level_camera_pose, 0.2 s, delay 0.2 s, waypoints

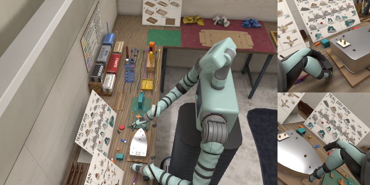R -11 1376 910, -1 99 -15, -99 0 11, 81, tips 13 -11 103, 20 89 104, 5 89 106. L -28 1468 697, 5 88 47, 99 0 -12, 30, tips 13 -18 105, 19 -61 105, 6 -60 105. Base. Camera 1487, -1 74 67, 100 1 0
R497844477499599485401500511081t500500500i500500500m500500500 L493867424505588547599500488030t500500500i500500500m500500500 B500500500

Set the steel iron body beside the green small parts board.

R497844478499599485401500511081 L493867424505588547599500489064t500517500i500482500m500483500 B500501500
